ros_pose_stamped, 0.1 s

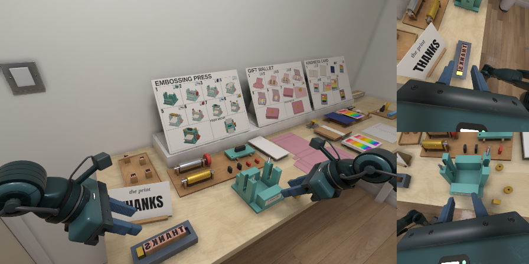R 474 -330 108, 51 40 -76, 61 -79 -1, 40. L 402 88 151, 22 -60 -77, -94 -35 0, 40. Base. Camera 119 -13 516, 86 -13 -49, -15 -99 0
right_pose: {position: {x: 0.4739, y: -0.3301, z: 0.1078}, orientation: {x: -0.889, y: -0.303, z: -0.324, w: 0.113}}
right_gripper: {position: 0.0399}
left_pose: {position: {x: 0.4016, y: 0.0881, z: 0.1511}, orientation: {x: 0.773, y: -0.537, z: 0.277, w: 0.194}}
left_gripper: {position: 0.0400}
base: {forward: 0.0000, left: 0.0000, turn_left: 0.000}

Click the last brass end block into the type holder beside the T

right_pose: {position: {x: 0.4879, y: -0.3657, z: 0.0977}, orientation: {x: -0.908, y: -0.237, z: -0.335, w: 0.087}}
left_pose: {position: {x: 0.4017, y: 0.0882, z: 0.1509}, orientation: {x: 0.773, y: -0.537, z: 0.278, w: 0.194}}
base: {forward: 0.0000, left: 0.0002, turn_left: 0.000}
